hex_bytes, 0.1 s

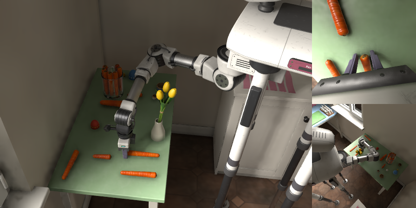R -107 1146 946, 0 100 0, 7 0 100, 36. Base. Camera 1161, 2 67 75, 100 -3 0

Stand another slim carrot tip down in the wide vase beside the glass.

8017F8800800800800B27800800800
